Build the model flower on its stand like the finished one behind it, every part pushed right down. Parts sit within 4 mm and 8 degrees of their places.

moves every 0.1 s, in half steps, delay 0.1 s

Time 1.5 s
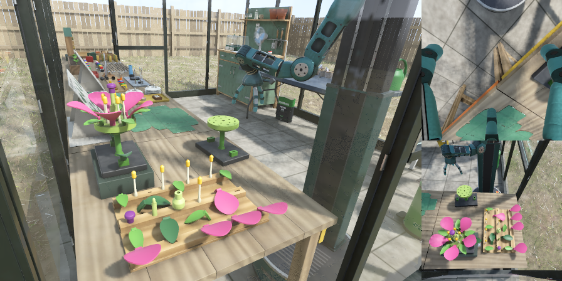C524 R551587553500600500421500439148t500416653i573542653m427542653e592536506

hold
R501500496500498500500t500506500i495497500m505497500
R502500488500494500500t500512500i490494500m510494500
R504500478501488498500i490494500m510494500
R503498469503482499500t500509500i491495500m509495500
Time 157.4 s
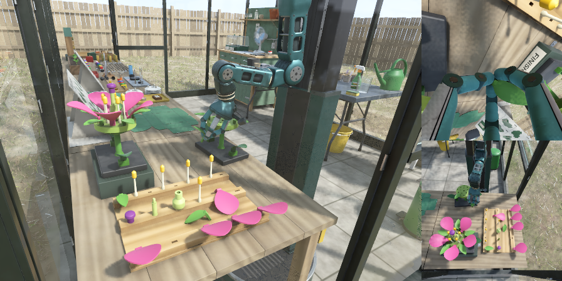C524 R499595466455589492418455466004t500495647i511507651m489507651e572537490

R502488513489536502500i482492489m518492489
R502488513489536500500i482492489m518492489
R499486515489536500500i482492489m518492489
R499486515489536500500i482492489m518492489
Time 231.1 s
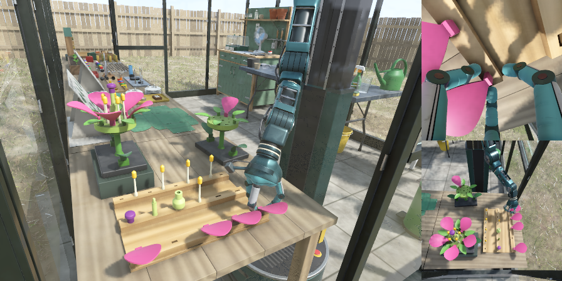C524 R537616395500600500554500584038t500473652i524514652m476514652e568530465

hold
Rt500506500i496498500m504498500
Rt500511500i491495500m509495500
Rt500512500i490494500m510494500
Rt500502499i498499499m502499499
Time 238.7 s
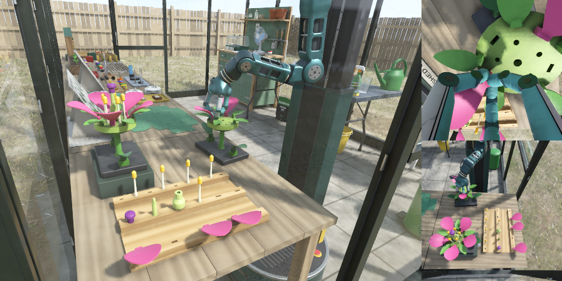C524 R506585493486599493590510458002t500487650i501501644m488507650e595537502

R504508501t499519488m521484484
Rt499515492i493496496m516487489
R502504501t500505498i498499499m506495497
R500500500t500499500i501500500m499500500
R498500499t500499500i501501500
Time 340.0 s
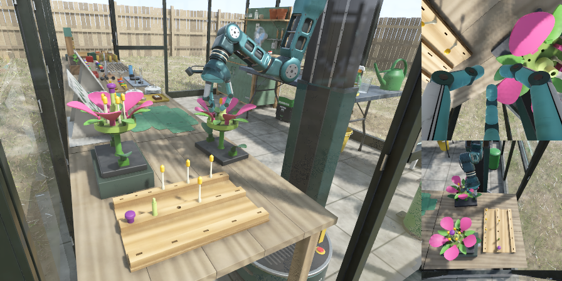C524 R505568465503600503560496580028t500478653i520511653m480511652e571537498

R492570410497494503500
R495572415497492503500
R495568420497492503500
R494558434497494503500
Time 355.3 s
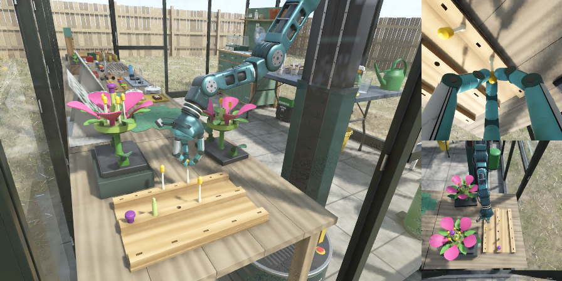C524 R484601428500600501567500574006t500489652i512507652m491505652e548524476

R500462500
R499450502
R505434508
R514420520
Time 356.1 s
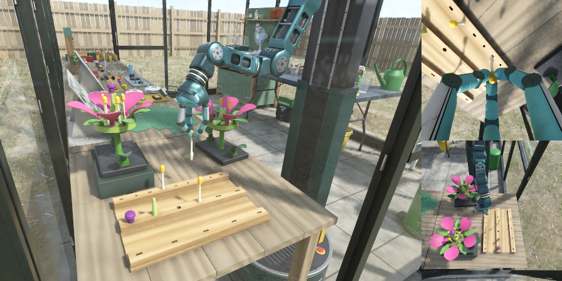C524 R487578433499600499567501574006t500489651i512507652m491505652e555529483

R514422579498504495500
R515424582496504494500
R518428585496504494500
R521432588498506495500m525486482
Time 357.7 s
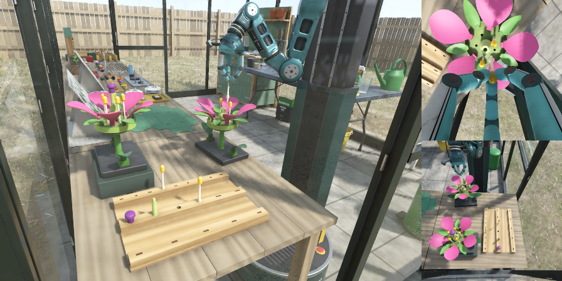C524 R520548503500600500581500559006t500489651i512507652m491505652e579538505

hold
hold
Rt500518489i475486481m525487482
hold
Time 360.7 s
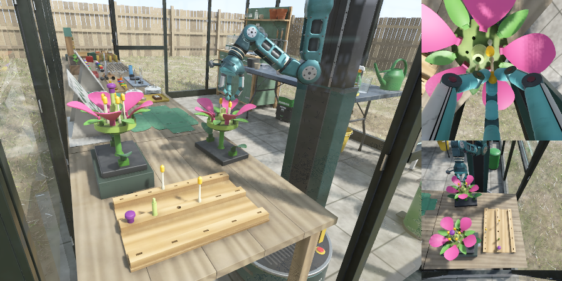C524 R521566503499600503581499558006t500489651i511507651m491505652e594538503

R502496501m525488482
R502498501m525488482
Rm525488482
Rm525488482
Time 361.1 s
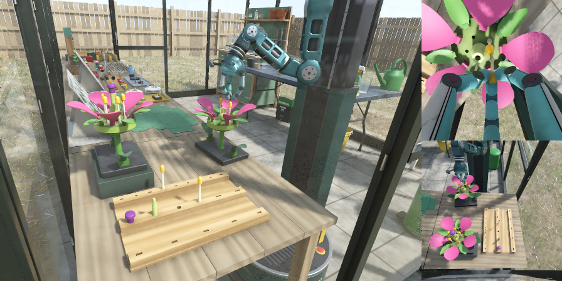C524 R521566503500600503581498558006t500489651i511507651m491505652e594538503

Rm525488482
Rm525488482
R498500499m525488482
R498502499m525488482
R500506500m525488482
R500508500m525488482
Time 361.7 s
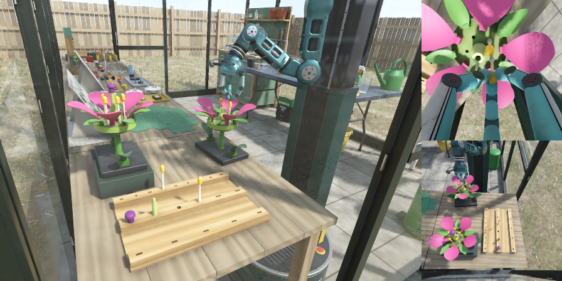C524 R521566503500600503581498558006t500489651i511507651m491505652e594538503

R500510500m525488482
R500512500m525488482
Ri475486482m525488483
Ri475486482m525488483
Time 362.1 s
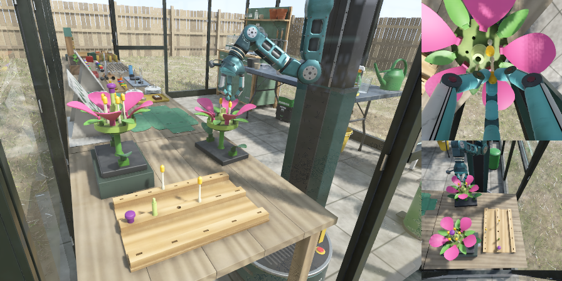C524 R521567503499600503581499558006t500489651i511507651m491505652e594538503

R500512500i475486482m525488483
Ri475486482m525488483
R502508501i475486482m525488483
R503500499i475486482m525488483
R501498498i475486482m525488483
R501498498m525488482
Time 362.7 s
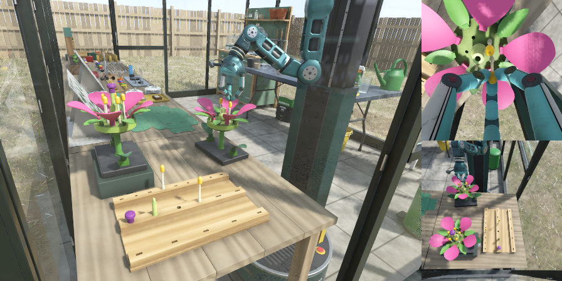C524 R521566503499600503581498558006t500489651i511507651m491505652e594538503

Rm525488482
Rm525488482
R500502500m525488482
R500504500m525488482
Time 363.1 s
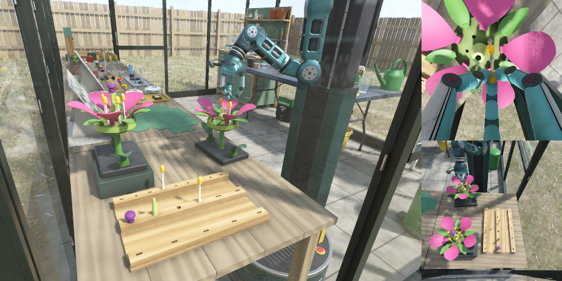C524 R521566502500600503581498558006t500489651i511507651m491505652e594538503

R500508500m525488482
R500510500m525488482
R500510500m525488482
Rm525488482
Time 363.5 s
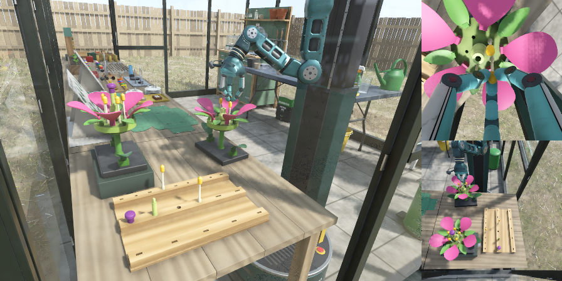C524 R521567502500600503581498558006t500489651i511507651m491505652e595538503

Rm525488482
Rm525488482
Rm525488482
R500506500t500521487i471484478m528486479
R500512500i471484477m529486478
R502516501i471484477m529486478
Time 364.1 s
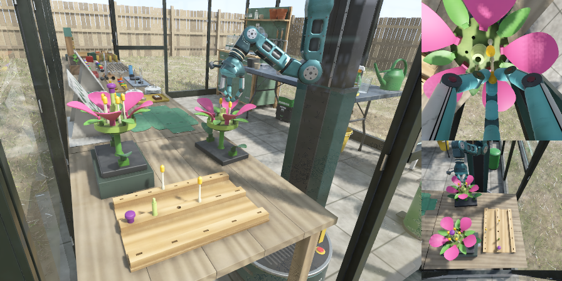C524 R521568502499600503581499558006t500489651i511507651m491505652e595538503

R502518501i471484477m529486478
R500520500i471484477m529486478
R500520500i471484477m529486478
R500520500i471484477m529486478
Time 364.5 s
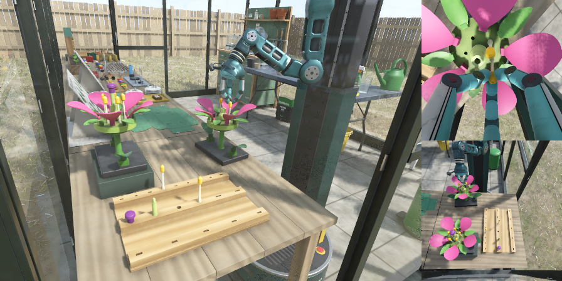C524 R521570502499600503581499558006t500489651i511507651m491505652e596538503

R502520501t500521486i471484477m529486478
R503522499t500522486i472484478m529483476
hold
R501514498
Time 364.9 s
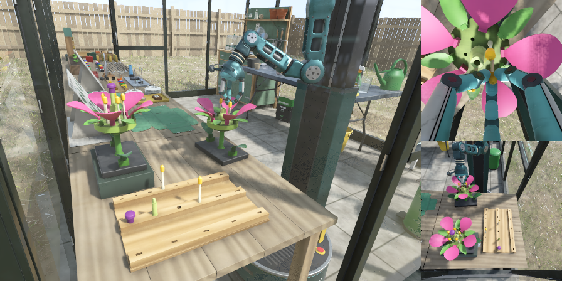C524 R521571503498600503581499558006t500490651i511507651m491505651e597538503

R501502498
R501498498
R500498500
hold
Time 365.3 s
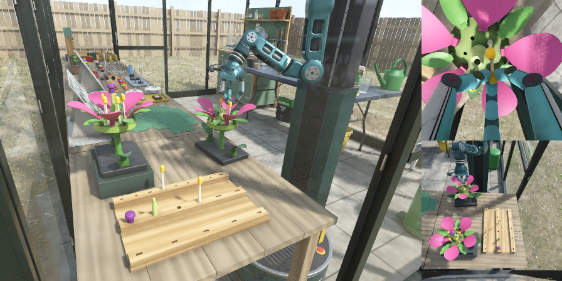C524 R521571502500600503581498558006t500490651i512507651m491505651e596538503

hold
hold
Rt500517490i478487485m523487483
R500500500t500506497i492495496m508495495
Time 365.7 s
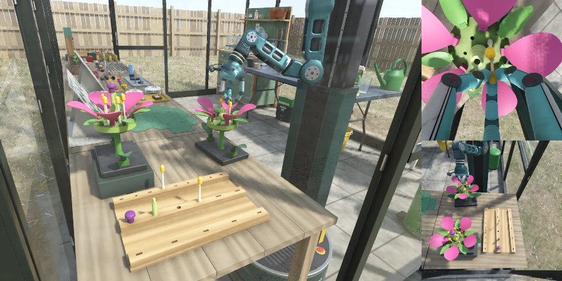C524 R521571502500600503581498558006t500489651i512507651m491505651e596538503

R502500501t500499500i501500500m499500500
R502498501t500499500
R500488500t500498500i501501500m499501500
R500476500t500498499i501501499m499501499
R499460497t500494500i505503500m494503500
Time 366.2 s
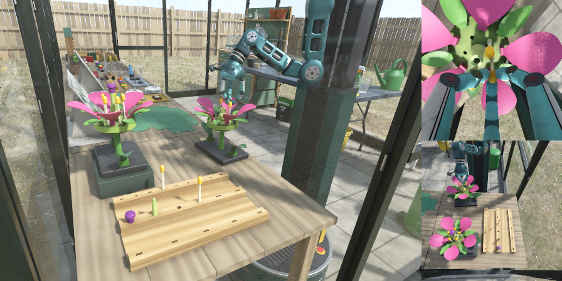C524 R521570502500600503581498558011t500487652i514508652m489506652e596538503

R495452490t500493500i506504500m492505500
R485462458499494497500t500493501i505503501
R474480425497490497500t500496501i502501501
R464498404497488497500
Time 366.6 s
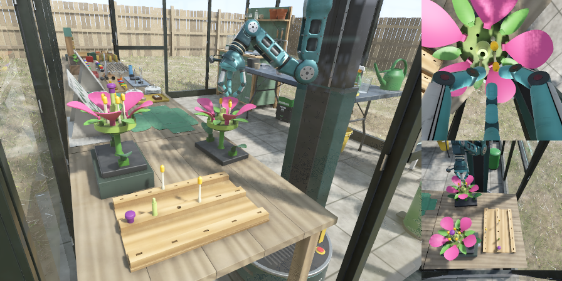C524 R520561499500600503580498559024t500480651i519511652m483510652e590538504

R463512397497488497500
R463520395496488499500
R465524396498488499500
R468528399498488499500
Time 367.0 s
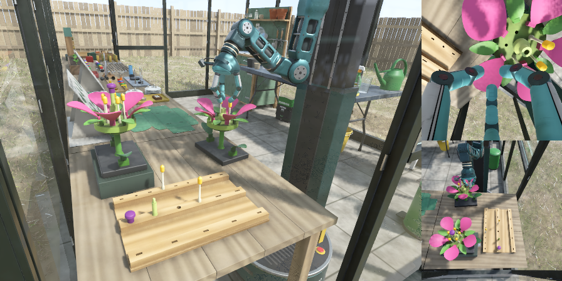C524 R513563478502600502575497566027t500478652i519511652m481511652e580538502

R471532398497488501500
R471536398497490501500
R472540401497490501500
R474542401497488501500
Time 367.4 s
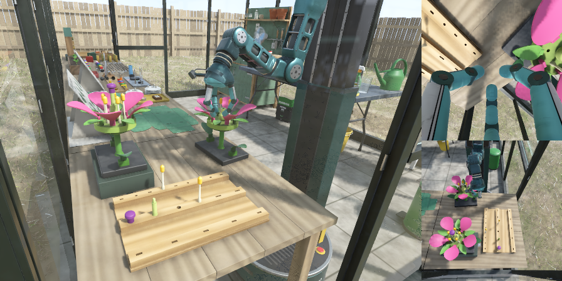C524 R507569456502600502569497572027t500478652i519511652m481511652e572536496

R474542401497488501500
R475540399497490501500
R477542400497490501500
R476542402497490501500
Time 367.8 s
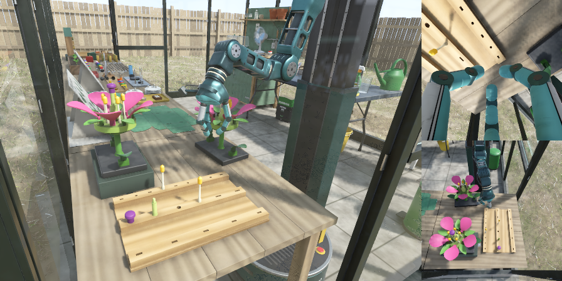C524 R502577437502600501563497577027t500478652i519511652m481511652e563533486

R476542402499490504500
R478538407499490504500
R483534417497490503500
R486526438497494501500
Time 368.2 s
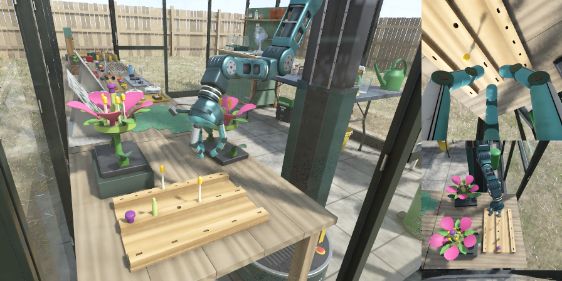C524 R497586414501600502557498582027t500478652i519511652m481511652e555525473

R490518458499496502500
R493508478
hold
R499500502497500501500
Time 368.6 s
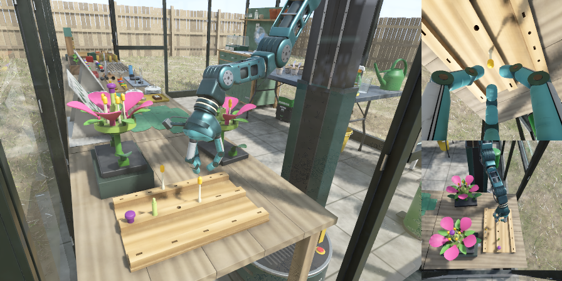C524 R496590403501600501554499584027t500478652i519511652m481511652e550518464

hold
hold
R498500499
hold
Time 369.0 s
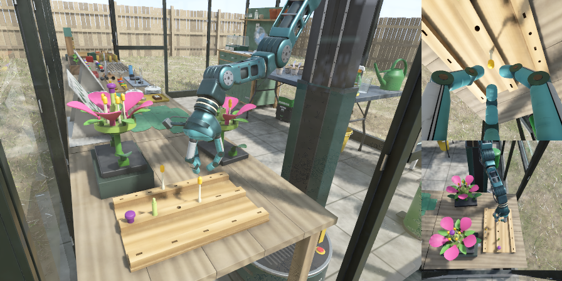C524 R496590404500600500554500584027t500478652i519511652m481511652e550519465

R496514499
R494538498
R494552498
R496546499
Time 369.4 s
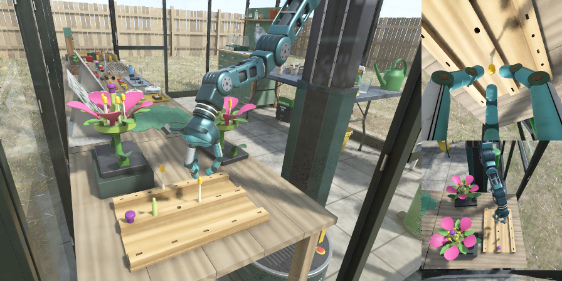C524 R495596403500600500554500584027t500478652i519511652m481511652e548517463

R500528500
R502512501
hold
hold
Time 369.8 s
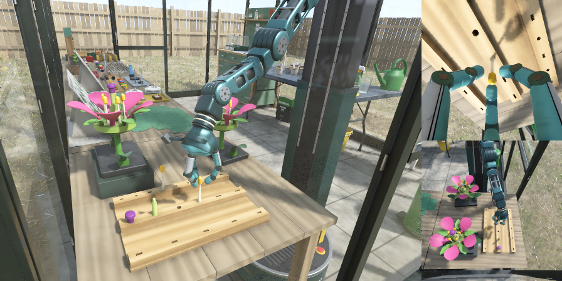C524 R494601403500600500554500584027t500478652i519511652m481511652e545513460

Rt500502500i498499500m502499500
Rt500505500i496498500m503498500
hold
Rt500505500i496498500m504498500
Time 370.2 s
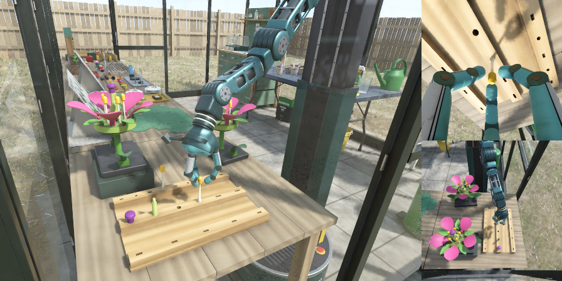C524 R495601403500600500554500584022t500481652i517510652m483510652e545513460

Rt500505500i496498500m504498500
Ri496498500
Rt500505500i496497500m504498500
Rt500505500i496497500m504498500
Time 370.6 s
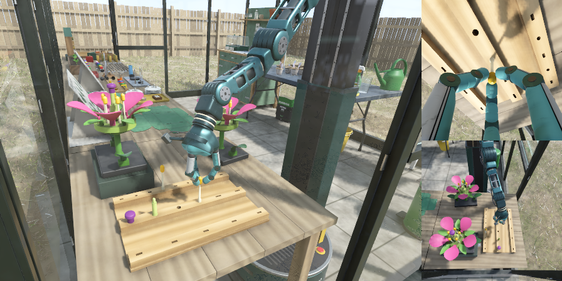C524 R495601403500600500554500584013t500487652i513507653m486508652e545513460

Rt500505500i495497500m504498500
Rt500504498i494496497m506497497
Rt500511493i484491489m515491490
Rt500519488i475486481m524486482
Rt500520487i475485480m525486481
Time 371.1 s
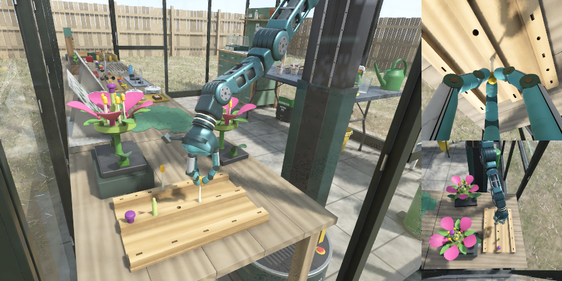C524 R495601403500600500554500584008t500489653i511506653m488507652e545513460

R498494499t500519488
R500488500m524486482
R500480500
R500470500i476486482
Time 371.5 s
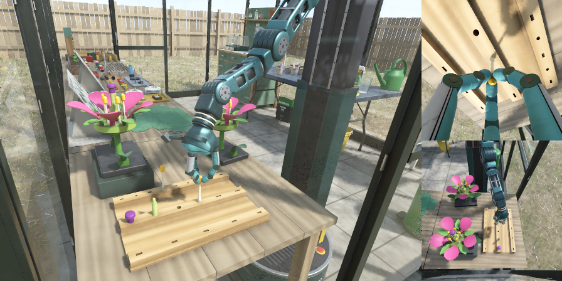C524 R494600403500600500554500584006t500490651i510506652m489507652e546514461

R500452500
R501436504
R501430526501502498500
R503436550501506498500
